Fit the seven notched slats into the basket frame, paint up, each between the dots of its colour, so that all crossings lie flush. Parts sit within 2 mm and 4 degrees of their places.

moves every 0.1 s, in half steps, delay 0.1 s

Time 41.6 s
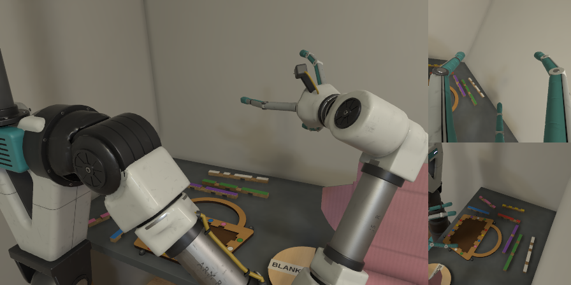C522 R538545430481507598598495519175t500404700i583548700m417548700e518619337

R496496500
R490492506499496498500
R481486514496492498500
R467478523493486500500
R456474532488482500500
R446470538484476501500
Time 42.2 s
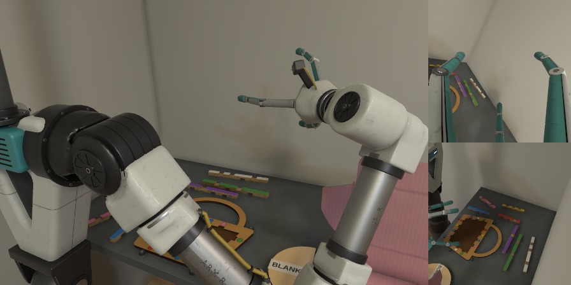C522 R535543432478509597597495523175t500404700i583548700m417548700e521616338

R436470542479474501500
R430472543475472501500
R427478541469472503500
R427486538463474504500
R430494534458478505500
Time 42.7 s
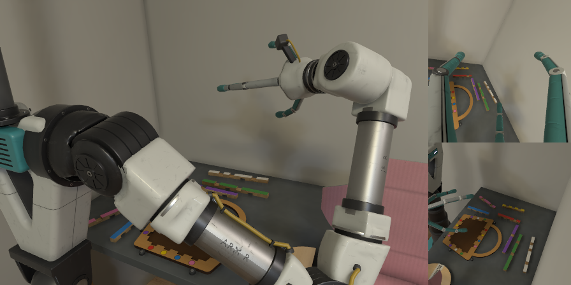C522 R522539440460523589591501541175t500404700i583548700m417548700e534601337

R437502527454482505500
R443508519449488506500
R457514510448494507500
R469520503448502507500e522368467
R482522497450508507500e512380474
